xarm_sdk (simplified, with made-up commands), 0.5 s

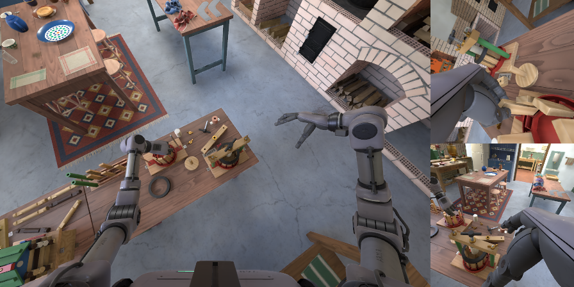R 461 -291 459, -26 42 -87, 86 52 0, 96, tips 15 -12 123, 26 105 124, 5 106 125, -16 106 122, -40 102 103. L 493 291 153, 34 -6 -94, 16 99 0, 6, tips 15 -36 124, 21 -58 125, 5 -56 125, -12 -43 56, -28 -40 51. Base. Head 0 69. Camera 216 0 981, 36 0 -93, 0 -100 0
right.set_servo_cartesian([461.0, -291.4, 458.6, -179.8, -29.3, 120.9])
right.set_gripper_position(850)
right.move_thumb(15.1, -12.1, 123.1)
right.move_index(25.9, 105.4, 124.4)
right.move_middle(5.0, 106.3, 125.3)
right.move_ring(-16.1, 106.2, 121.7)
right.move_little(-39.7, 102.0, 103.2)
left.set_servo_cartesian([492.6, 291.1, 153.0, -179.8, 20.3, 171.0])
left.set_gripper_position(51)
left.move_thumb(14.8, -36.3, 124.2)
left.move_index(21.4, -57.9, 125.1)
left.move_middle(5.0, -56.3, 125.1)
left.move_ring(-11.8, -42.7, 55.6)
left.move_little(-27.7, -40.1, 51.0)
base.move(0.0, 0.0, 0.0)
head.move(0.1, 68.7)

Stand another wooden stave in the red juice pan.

right.set_servo_cartesian([460.9, -291.4, 458.5, -179.8, -29.3, 120.9])
right.move_thumb(15.0, -12.0, 123.1)
left.set_servo_cartesian([492.2, 291.1, 140.5, -179.8, 20.3, 171.0])
left.set_gripper_position(0)
left.move_thumb(16.8, -56.4, 116.3)
left.move_index(20.4, -48.2, 121.4)
left.move_middle(5.0, -44.3, 119.1)
left.move_ring(-11.7, -42.7, 55.6)
left.move_little(-27.5, -40.2, 50.9)
base.move(0.1, 0.1, 0.0)
